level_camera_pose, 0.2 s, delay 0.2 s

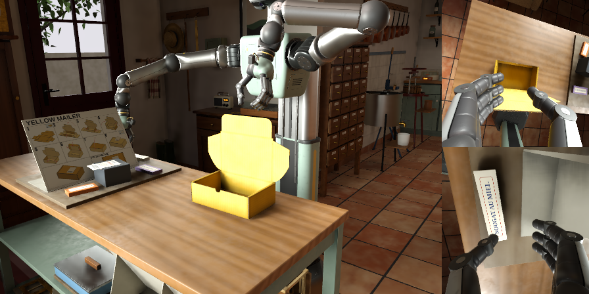R -494 426 1728, -4 98 -19, -59 -17 -79, 59, tips 0 -39 145, 23 37 147, 0 37 146, -23 37 147. L 89 155 1173, -34 91 -24, -80 -15 58, 40, tips 0 30 145, 23 -28 147, 0 -28 146, -23 -28 146. Base. Camera 510, -1 25 97, 100 3 0
R377607682496598481441483421059t500500500i500500500m500500500r500500500 L522539543466591476420485558040t500500500i500500500m500500500r500500500 B500500500

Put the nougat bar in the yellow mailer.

R390616681513598484443493418059 L522539543466591477420485558040
